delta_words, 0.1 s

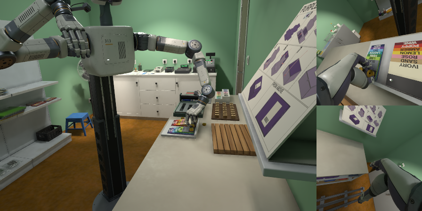R -283 34 777, 0 100 0, 64 0 -77, 96, tips 15 -12 123, 21 106 124, 4 106 125, -13 107 122, -28 104 102. L 186 504 1206, 0 100 0, 90 0 44, 17, tips 15 -30 124, 23 -62 125, 7 -64 124, -10 -43 56, -22 -42 51. Base. Camera 559, -1 29 96, 100 5 0

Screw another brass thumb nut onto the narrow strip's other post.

R down 1 near 1 tipaway 0 L near 3 cw 30 close 15t499488496i499504499m500505499r500500500l500500500 B500500500
